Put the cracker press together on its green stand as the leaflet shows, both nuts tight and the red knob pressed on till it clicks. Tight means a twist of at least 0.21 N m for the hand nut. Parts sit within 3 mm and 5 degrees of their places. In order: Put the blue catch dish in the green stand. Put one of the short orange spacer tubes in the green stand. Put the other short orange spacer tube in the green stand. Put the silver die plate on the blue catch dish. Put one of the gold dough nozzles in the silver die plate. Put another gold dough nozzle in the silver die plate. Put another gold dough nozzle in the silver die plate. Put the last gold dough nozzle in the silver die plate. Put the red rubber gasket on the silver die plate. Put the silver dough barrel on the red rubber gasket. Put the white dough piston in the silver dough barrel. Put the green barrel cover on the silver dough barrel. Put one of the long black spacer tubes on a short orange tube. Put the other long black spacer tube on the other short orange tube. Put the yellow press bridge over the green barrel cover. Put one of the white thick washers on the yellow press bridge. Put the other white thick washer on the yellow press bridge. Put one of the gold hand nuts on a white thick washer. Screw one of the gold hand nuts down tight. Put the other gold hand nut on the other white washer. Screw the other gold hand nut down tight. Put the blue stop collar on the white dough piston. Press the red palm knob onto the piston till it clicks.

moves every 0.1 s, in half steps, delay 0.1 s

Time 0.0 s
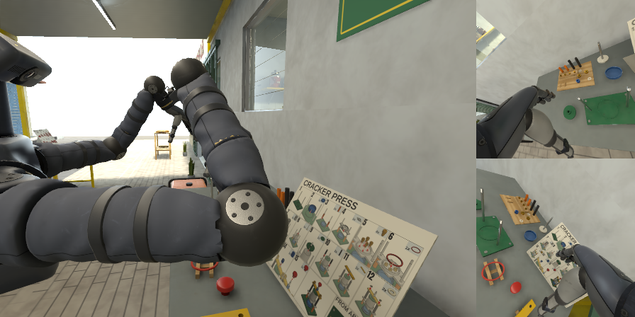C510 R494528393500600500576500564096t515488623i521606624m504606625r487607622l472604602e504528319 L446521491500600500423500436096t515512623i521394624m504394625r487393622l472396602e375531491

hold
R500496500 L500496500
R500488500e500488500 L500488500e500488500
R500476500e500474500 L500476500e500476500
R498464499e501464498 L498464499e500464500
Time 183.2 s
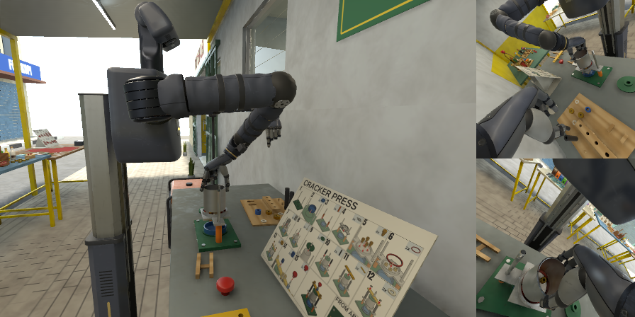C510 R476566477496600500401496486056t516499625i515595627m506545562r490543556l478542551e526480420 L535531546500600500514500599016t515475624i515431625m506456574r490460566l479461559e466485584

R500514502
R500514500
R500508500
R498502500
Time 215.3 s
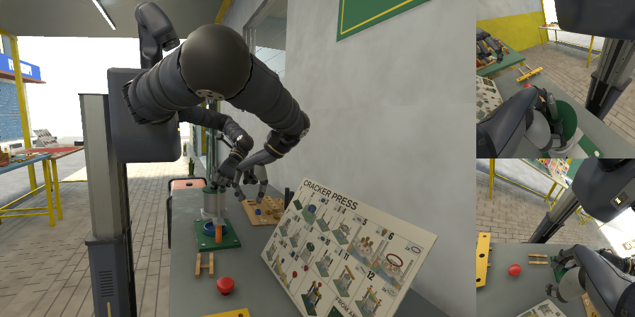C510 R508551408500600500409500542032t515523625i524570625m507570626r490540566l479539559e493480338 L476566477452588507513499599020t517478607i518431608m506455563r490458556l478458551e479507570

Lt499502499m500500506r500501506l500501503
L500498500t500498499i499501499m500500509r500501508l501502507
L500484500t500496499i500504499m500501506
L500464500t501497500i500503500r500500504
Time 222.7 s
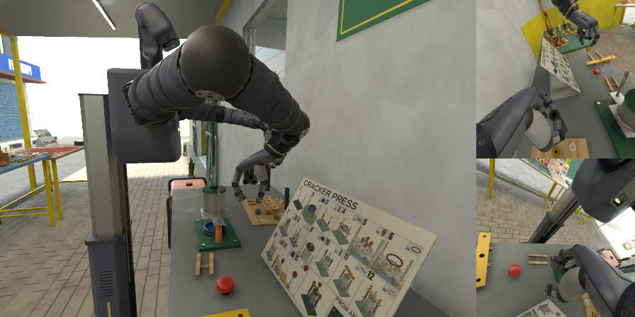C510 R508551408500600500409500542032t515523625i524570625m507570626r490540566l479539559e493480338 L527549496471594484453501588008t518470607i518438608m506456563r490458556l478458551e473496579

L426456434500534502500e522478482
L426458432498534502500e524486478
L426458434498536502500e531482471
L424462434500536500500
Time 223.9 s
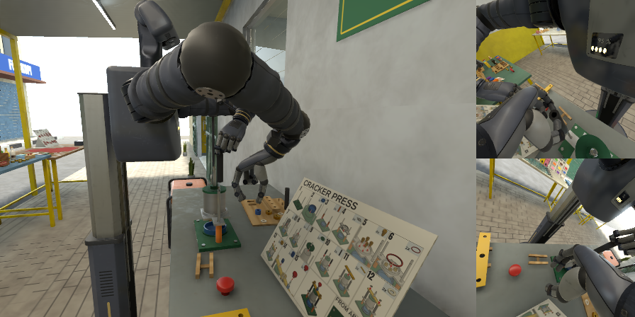C510 R508550408500600500409500542032t515523625i524570625m507570626r490540566l479539559e493479338 L483531457466594508524500597008t518470607i518438608m506456563r490458556l478458551e494486555

L498504500
hold
hold
hold
hold
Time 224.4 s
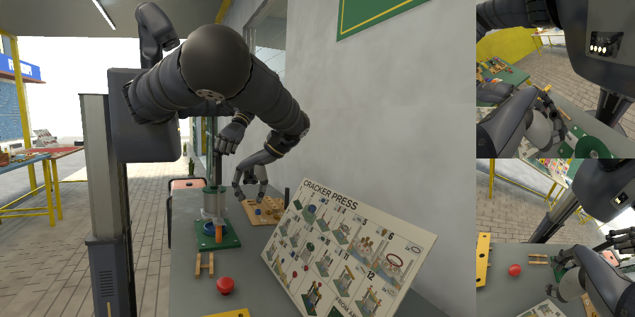C510 R508551408500600500409500542032t515523625i524570625m507570626r490540566l479539559e493480338 L482533457466594508525501597008t518470607i518438608m506456563r490458556l478458551e494487553

hold
L500504500
L500508500498500500500
L500512502
L500512502
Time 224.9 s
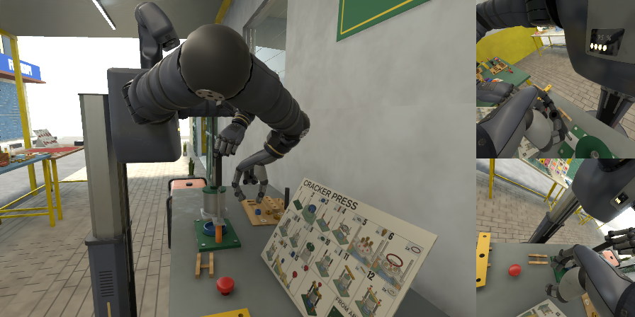C510 R508551408500600500409500542032t515523625i524570625m507570626r490540566l479539559e493480338 L482534456466594507525502597008t518470607i518438608m506456563r490458556l478458551e494488554

L500508500
hold
hold
hold
hold
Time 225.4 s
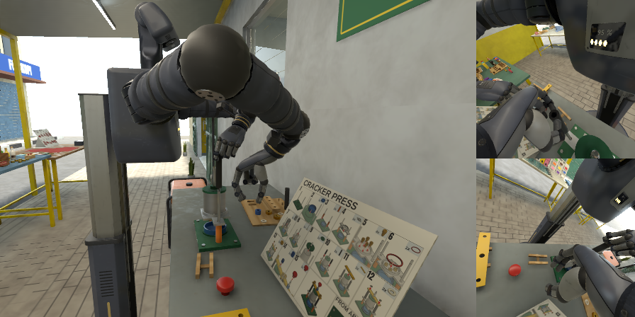C510 R508551408500600500409500542032t515523625i524570625m507570626r490540566l479539559e493480338 L482536457466594507525502597008t518470607i518438608m506456563r490458556l478458551e494489554

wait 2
L498512500
L498526500
L500546502
L500564502t499495497m500499500r499499499l500500499
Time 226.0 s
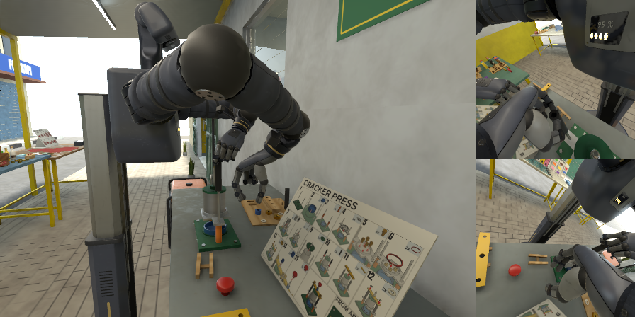C510 R508551408500600500409500542032t515523625i524570625m507570626r490540566l479539559e493480338 L482540457466594507525502597008t518470607i518438608m506456563r490458556l478458551e494491554

L500578500e498540496
L500584500e499540492
L500580500e496540496
L500570500e497536494
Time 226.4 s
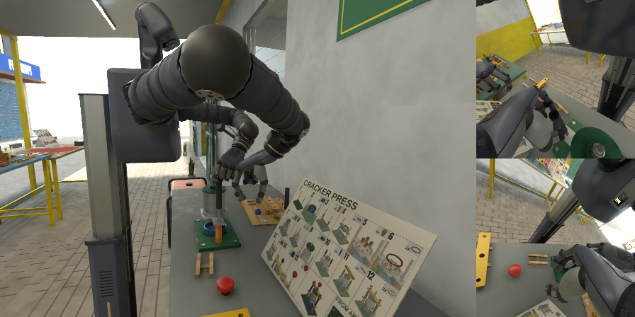C510 R508551408500600500409500542032t515523625i524570625m507570626r490540566l479539559e493480338 L482557457466594507525502597008t517470607i518438609m506455563r490457556l478458551e494500553

L498548500
L500528500t499497498i501506497
L500512500t500499499i501502499
L500504500t500501500i500499500
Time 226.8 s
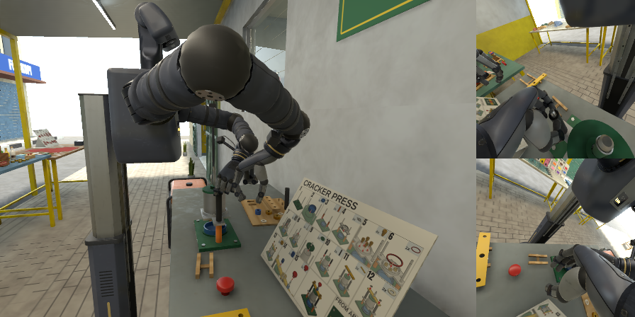C510 R508551408500600500409500542032t515523625i524570625m507570626r490540566l479539559e493480338 L482567457466594507525502597008t517470607i518438609m506455563r490457556l478458551e493506552

Lt500503500i500498500
Lt500504500i499497500
Lt500505501i499496499
Lt500508501i499491499m500501505r500502504l501501504
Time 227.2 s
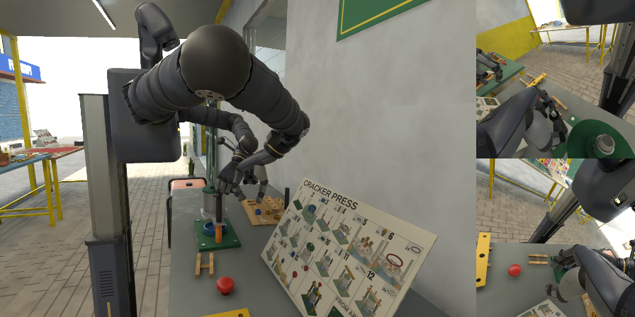C510 R508551408500600500409500542032t515523625i524570625m507570626r490540566l479539559e493480338 L482567457466594507525502597013t517473607i517435609m506455563r490457556l478458551e493506552

Lt499505500m500502507r500501504l500501503
Lt500503499m500501508r500502507l501502506
L500498500i500499500m500500506r500500504l500501503
L500484500m500500505r500500504
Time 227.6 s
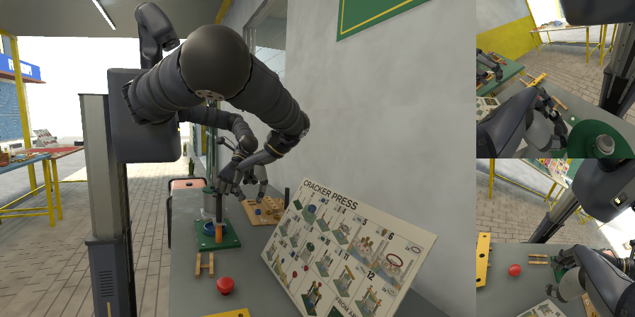C510 R508551408500600500409500542032t515523625i524570625m507570626r490540566l479539559e493480338 L482567457466594507525502597022t516479607i517427608m506456570r490459561l478460555e493506552

L500464502r500500502l500500502
L503444506r500500502
L511434513500496500500r500500502
L529450533500488500500l501500502e484466539
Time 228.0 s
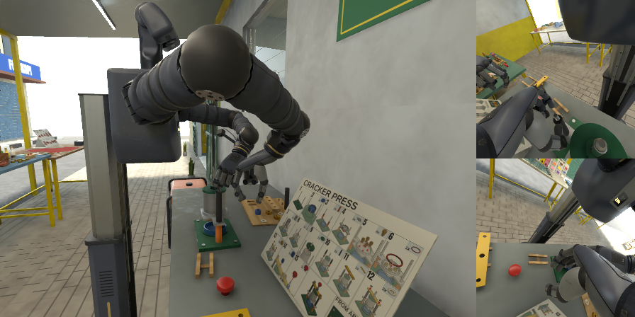C510 R508551408500600500409500542032t515523625i524570625m507570626r490540566l479539559e493480338 L482560457467594507525502597022t517479606i517428608m506457574r490459564l478461558e493502553

L545476551500480500500r500501501
L562494566500474502500r500501501
L571504577500470502500
L572510582502470500500e454496558
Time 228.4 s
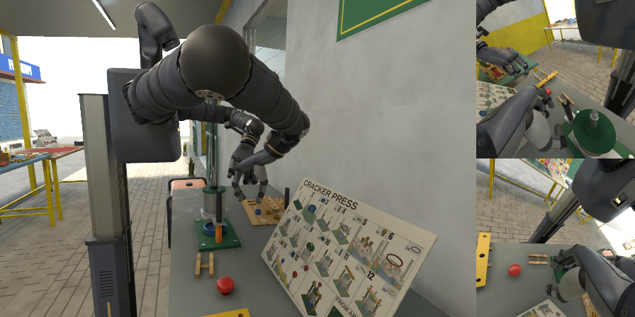C510 R508551408500600500409500542032t515523625i524570625m507570626r490540566l479539559e493480338 L492553467466594502511502599022t517479606i517428608m506457574r490459566l479461559e487498563

L572512582502470500500e459494546
L575516578502470500500e462498540
L573520578500470500500
L572522580500470500500
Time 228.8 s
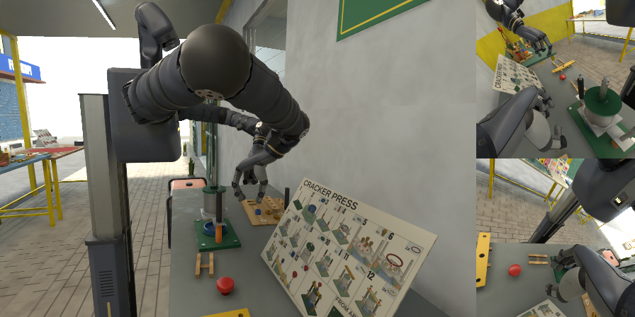C510 R508551408500600500409500542032t515523625i524570625m507570626r490540566l479539559e493480338 L510556487466594494485501599022t517479606i517428608m506457574r490460566l479461559e478498574

L572522580502470498500
L570524579502470498500
L571526577502470500500e487508509
L571528577500470500500e491506505
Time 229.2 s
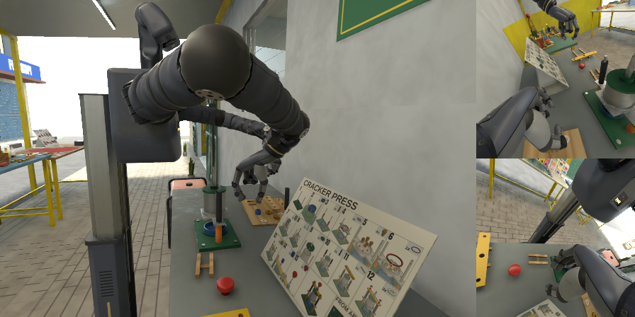C510 R508551408500600500409500542032t515523625i524570625m507570626r490540566l479539559e493480338 L526561505468594486462501593022t517479606i517428608m506457574r490460566l479461559e472501579

L571530575500470498500e498510500
L569532575502470500500e500512496
L569534575502470500500e511514489
L569536575502472498500
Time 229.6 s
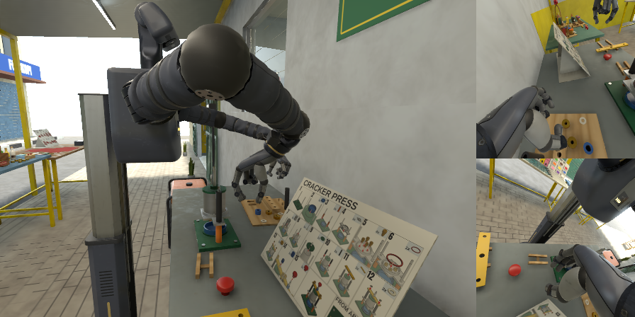C510 R508551408500600500409500542032t515523625i524570625m507570626r490540566l479539559e493480338 L541568522471594480442500582022t517479606i517428608m506457574r490460566l479461559e471503579

L565540571502472498500
L556542562500476500500
L547540551500480500500
L533538533502486498500
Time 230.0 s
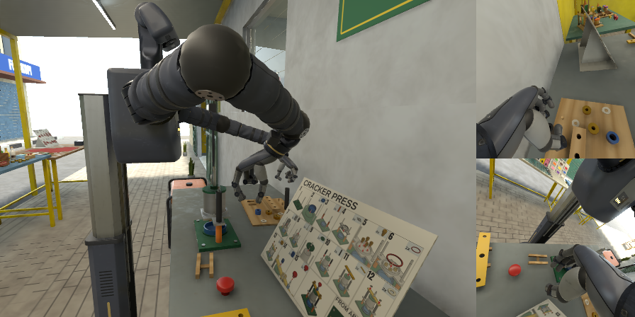C510 R508551408500600500409500542032t515523625i524570625m507570626r490540566l479539559e493480338 L555577537476594474427500569022t517479606i517428608m506457574r490460566l479461559e475508574

L518532518502492498500
L507518507
hold
hold
